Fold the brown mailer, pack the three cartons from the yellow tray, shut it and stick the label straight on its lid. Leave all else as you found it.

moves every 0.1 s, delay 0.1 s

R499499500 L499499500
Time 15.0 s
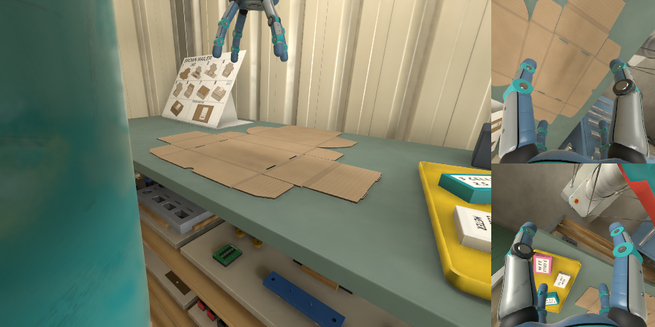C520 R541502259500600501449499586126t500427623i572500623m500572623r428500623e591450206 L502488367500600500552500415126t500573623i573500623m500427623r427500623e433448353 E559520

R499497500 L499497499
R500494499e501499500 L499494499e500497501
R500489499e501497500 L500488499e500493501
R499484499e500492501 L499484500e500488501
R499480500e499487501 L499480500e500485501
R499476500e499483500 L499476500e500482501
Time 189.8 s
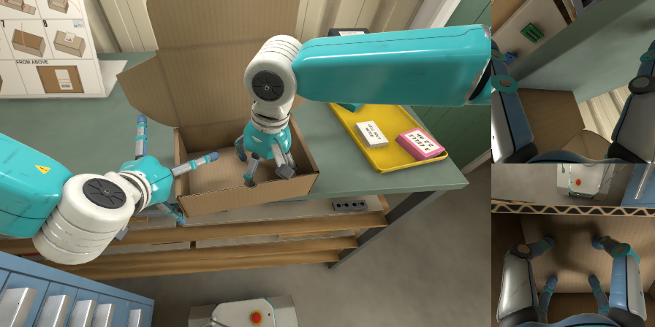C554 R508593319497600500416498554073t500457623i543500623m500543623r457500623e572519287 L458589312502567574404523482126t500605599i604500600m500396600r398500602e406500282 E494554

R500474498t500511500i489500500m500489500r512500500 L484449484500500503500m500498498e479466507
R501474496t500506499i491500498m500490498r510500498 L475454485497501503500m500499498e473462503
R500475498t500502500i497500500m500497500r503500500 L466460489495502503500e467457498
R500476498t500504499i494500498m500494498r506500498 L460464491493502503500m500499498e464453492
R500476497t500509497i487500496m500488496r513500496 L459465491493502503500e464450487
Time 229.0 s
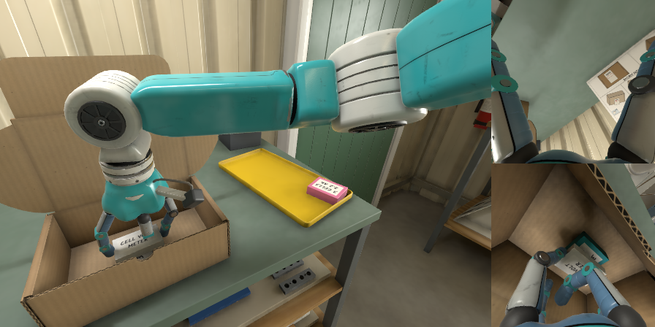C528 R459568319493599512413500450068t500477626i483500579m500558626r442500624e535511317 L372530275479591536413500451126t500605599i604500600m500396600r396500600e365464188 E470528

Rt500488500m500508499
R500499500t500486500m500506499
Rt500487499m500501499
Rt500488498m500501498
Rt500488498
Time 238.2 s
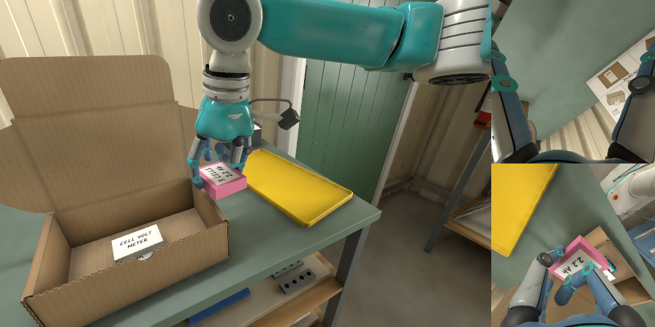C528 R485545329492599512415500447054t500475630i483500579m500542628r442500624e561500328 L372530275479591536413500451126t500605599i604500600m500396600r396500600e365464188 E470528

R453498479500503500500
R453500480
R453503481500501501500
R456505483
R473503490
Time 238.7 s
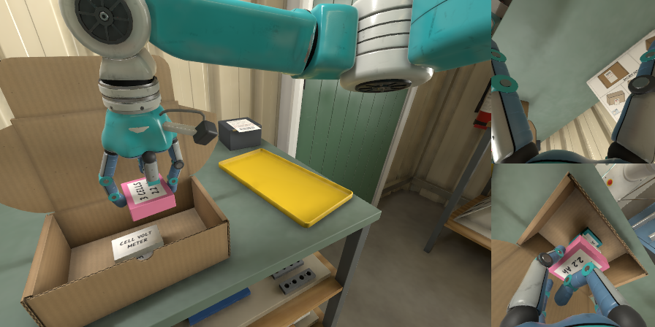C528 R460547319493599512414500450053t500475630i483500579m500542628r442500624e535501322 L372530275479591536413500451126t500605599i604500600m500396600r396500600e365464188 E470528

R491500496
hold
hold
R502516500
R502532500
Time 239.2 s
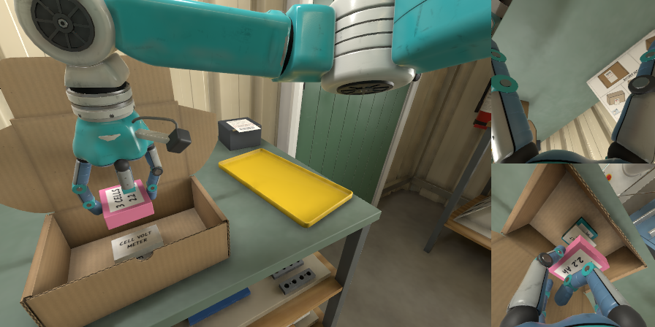C528 R457550319492599512414499449053t500475630i483500579m500542628r442500624e533502321 L372530275479591536413500451126t500605599i604500600m500396600r396500600e365464188 E470528

R502532499
R501520499
R500512499
R501509499
R501506499
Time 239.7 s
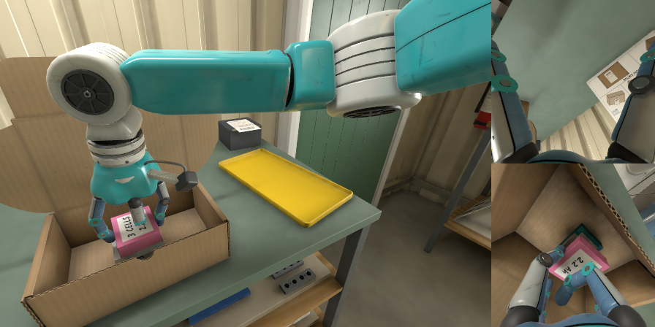C528 R458562319492599512414499450053t500475630i483500579m500542628r442500624e534508319 L372530275479591536413500451126t500605599i604500600m500396600r396500600e365464188 E470528

R501503499
hold
hold
hold
Rt500493498m500509500
Rm500513499
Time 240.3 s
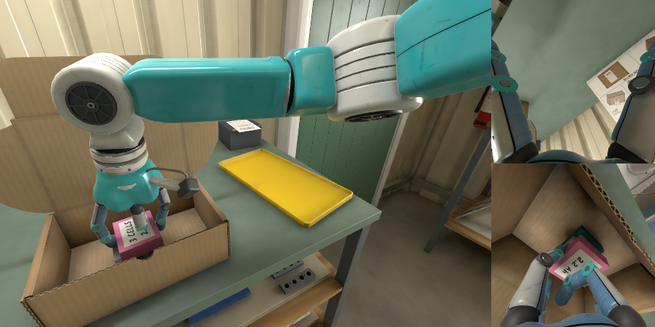C528 R458563319492599512414499450054t500475630i483500579m500542628r442500624e534508318 L372530275479591536413500451126t500605599i604500600m500396600r396500600e365464188 E470528

Rt500493498m500513499
R500499500t500493497m500506498
Rt500493497m500502498
Rt500492497m500501498
R501499499t500496498m500500498
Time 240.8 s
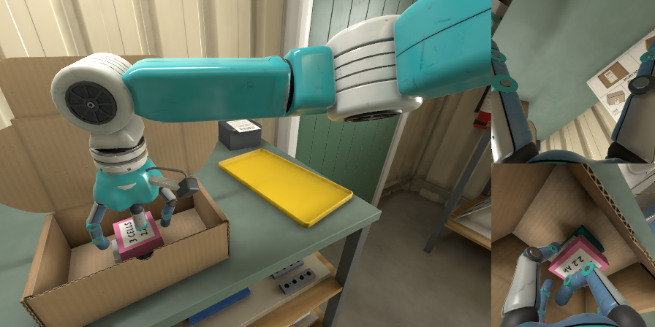C528 R458563319492599512414499450076t500464625i483500579m500553626r442500624e534508318 L372530275479591536413500451126t500605599i604500600m500396600r396500600e365464188 E470528

Rm500499499
Rt500501499m500498499
Rm500497499
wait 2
E508500
E531500
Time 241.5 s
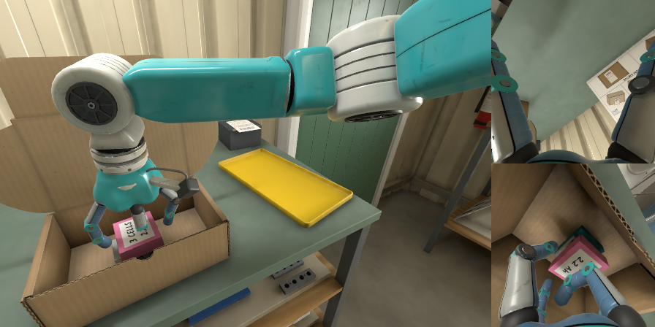C528 R458563319492599512414499450075t500462623i483500579m500550624r442500624e534509318 L372530275479591536413500451126t500605599i604500600m500396600r396500600e365464188 E470528

E564500
E592500
E605501
E597501
E571501
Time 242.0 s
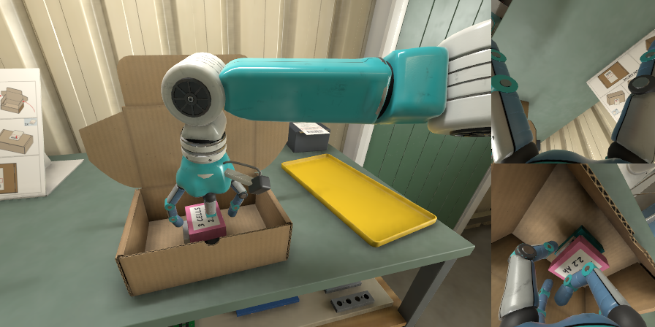C528 R495563327497599514401499486075t500462623i483500579m500550624r442500624e566508298 L399530319494591542401500487126t500605599i604500600m500396600r396500600e360464242 E492528

hold
hold
hold
hold
hold
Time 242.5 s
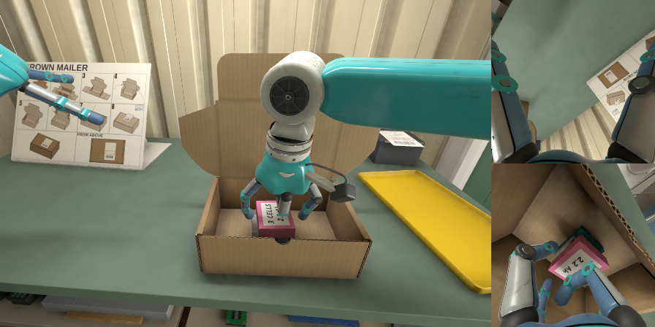C528 R514563326500599514400499505075t500462623i483500579m500550624r442500624e578508284 L418530336502591542400500506126t500605599i604500600m500396600r396500600e365464268 E503528

hold
R500495499
R500477499
R502459497
R509455487500500499500
R516463478
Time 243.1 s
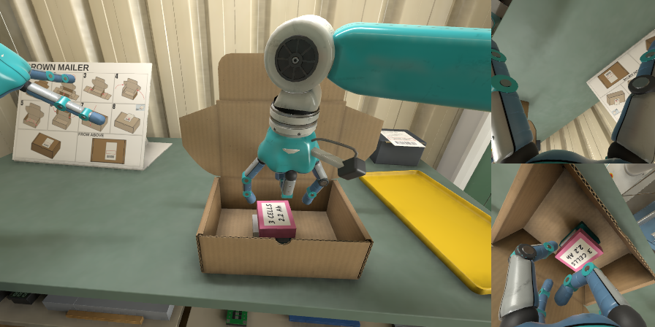C528 R516548323501599514400500505075t500462623i483500579m500550624r442500624e581503286 L418530336502591542400500506126t500605599i604500600m500396600r396500600e365464268 E503528

R512478483
R505493493
hold
hold
hold
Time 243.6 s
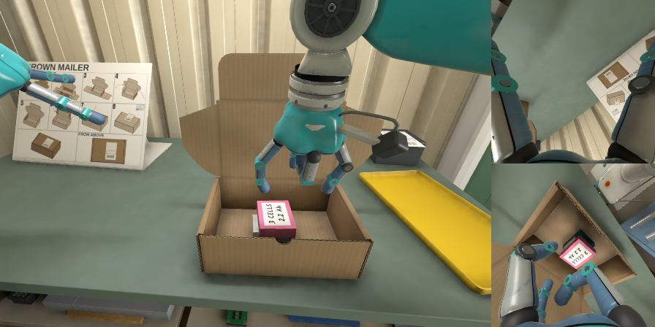C528 R519545320501599514400500505075t500462623i483500579m500550624r442500624e585502286 L418530336502591542400500506126t500605599i604500600m500396600r396500600e365464268 E503528

Rt500495502i505500514m500503500r498500500
R499498499t500484503i528500539m500511501r493500500
Rt500474501i560500546m500518500r488500500
Rt500475499i580500530m500519499r488500500
Rt500480497
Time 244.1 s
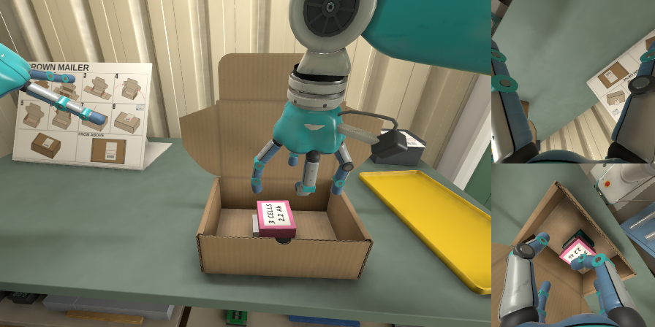C528 R519545320501599514400500505121t500434625i545500629m500569624r429500624e585502286 L418530336502591542400500506126t500605599i604500600m500396600r396500600e365464268 E503528

Rt500490498i541500496r497500500
hold
hold
hold
Lt500496504i497500503m500503503r503500503
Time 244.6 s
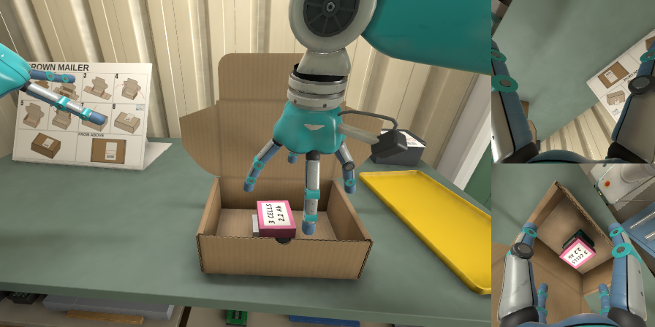C528 R519545320501599514400500505126t500427623i572500624m500573623r428500624e585502286 L418530336502591542400500506126t500605599i604500600m500396600r396500600e365464268 E503528

Lt500487513i487500512m500513512r513500512
Lt500479518i480500517m500520517r520500517
Lt500476516i476500516m500524516r524500516
Lt500483510i485500509m500515509r515500509
Li493500503m500507503r507500503
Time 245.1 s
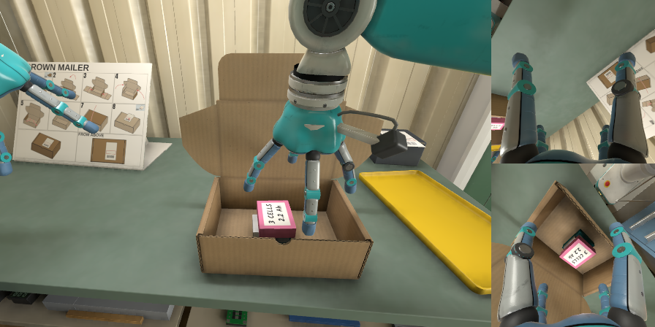C528 R519545320501599514400500505126t500427623i572500623m500573623r428500624e585502286 L418530336502591542400500506126t500577622i576500623m500424623r424500623e365464268 E503528

Lt500495501
hold
R501498499501499500500t500504500i496500500m500496500r504500500 L502499498t500495501i496500499m500504499r504500499
R507495498503495501500t500512500i488500500m500488500r512500500 L511502496500503501500t500488500i489500498m500511498r511500498
R514493496505489502500m500488500 L520505493499507503500t500488500
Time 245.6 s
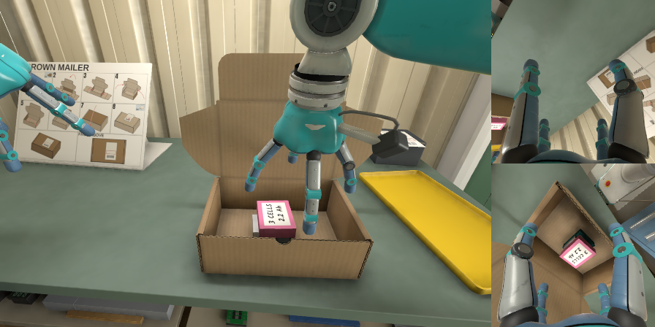C528 R520544320500599516400500502121t500432624i567500624m500567624r433500624e587502286 L420530336503591542400499508120t500568624i566500625m500434625r434500625e366464269 E503528

R519491496506486503500t500509499i490500499m500489499r510500499 L525506492499508503500t500491500i494500498m500506498r506500498
R519490496507486502500t500506499i490500499m500489499r510500499 L526506492499508503500t500493500i491500499m500509499r509500499
R518491496507487502500t500506500i490500500m500488500r510500500 L524506492499508503500t500495500i489500500m500511500r511500500
R517491496507486502500t500506500i488500500m500487500r511500500 L524506492498509503500t500494500i489500500m500511500r511500500
R518491496507486502500t500506500i488500500m500487500r512500500 L526506492498508503500t500494500i489500500m500511500r511500500
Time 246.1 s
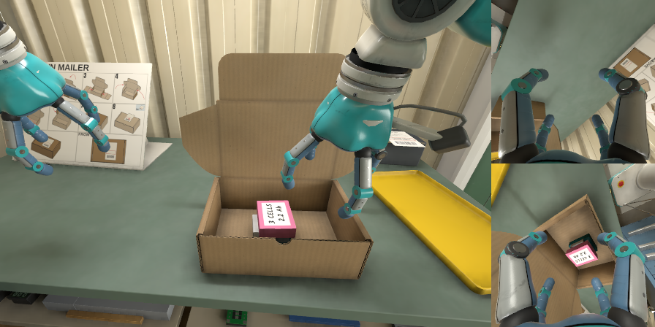C528 R529540318491596527403497476090t500445623i551500623m500549623r449500623e602499280 L433534332504592539403494523092t500555623i551500623m500449623r449500623e371468276 E503528

R518491496507486502500t500507500i489500500m500495500r511500500 L526506492499508503500t500493500i489500500m500511500r511500500
R518491496506486502500t500508500i495500500m500495500r505500500 L525506492499508503500t500493500i488500500m500512500r512500500
R518490496506486503500t500509500i496500500r504500500 L525506492499508504500t500492500i488500500m500512500r512500500
R518491496507486503500t500509500 L525506492499508504500t500492500i488500500m500512500r512500500
R518491496507486502500t500502500i492500499m500492499r509500499 L525507492498508503500t500490500i494500500m500506500r506500500
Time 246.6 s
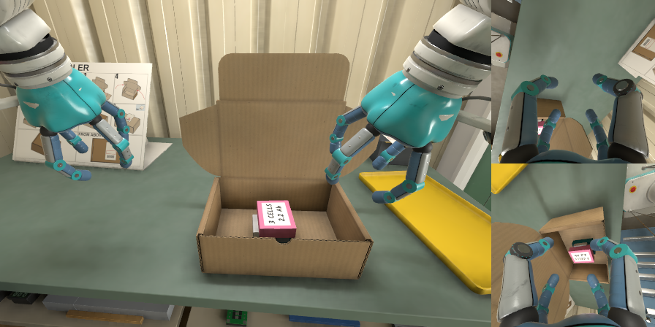C528 R538536317478591535413498451070t500457623i541500623m500541623r459500623e617496272 L447539328503593536408489537064t500543623i535500624m500465624r465500624e380471285 E503528

R518491496507486502500t500502500i499500500m500499500r501500500 L525507492498508503500t500488500i495500500m500505500r505500500e520503515
R518491496507486502500t500502500 L524506492499508503500t500498499i496500499m500504499r504500499
R518491496507486502500t500502500 L525505492499508503500t500494498i488500497m500512497r512500497
R518491496506486502500 L525506492499508503500t500498499i498500499m500502499r502500499
R517490497506486503500 L525507492499508503500t500491498i492500497m500508497r508500497
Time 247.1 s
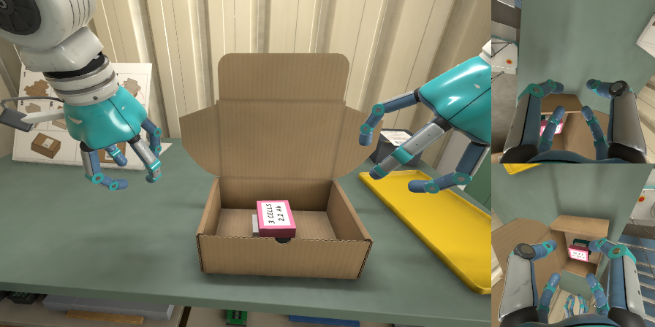C528 R548531315466586539428503430066t500460623i539500623m500539623r461500623e629491260 L460543324503594533415485551044t500533622i525500622m500475622r475500622e391474292 E503528

R518491497507487503500 L525507492499508503500t500499501i505500501m500495501r495500501
R518491497507487503500 L525506492498508503500t500500501i500500501m500500501r500500501
R518491496507486502500 L524506493498508503500t500501501i506500502m500494502r494500502
R518491496507486502500 L524506492499509503500
R518491497506486502500 L525507492499508503500
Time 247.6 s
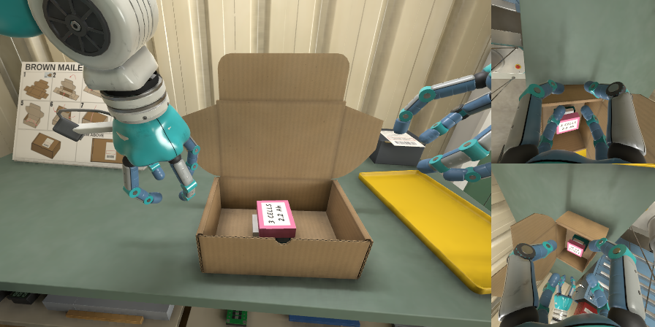C528 R557527313452579539448511415066t500460623i539500623m500539623r461500623e639484247 L474547320502596529425482564045t500530623i528500623m500472623r472500623e404477297 E503528

R519491497507486502500 L525507492499508503500
R517491497507487502500 L523506493499508503500
R511494498504492502500 L515502495
hold
R499499499500499500500 L500499500500500500500
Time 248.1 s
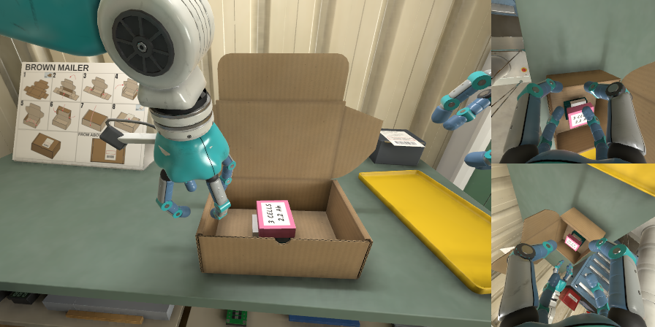C528 R563524313443574536463517409066t500460623i539500623m500539623r461500623e642480239 L483550318502596528433480571046t500530623i529500623m500471623r471500623e413479300 E503528

L499499500
R500499499
hold
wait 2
L499498500
hold
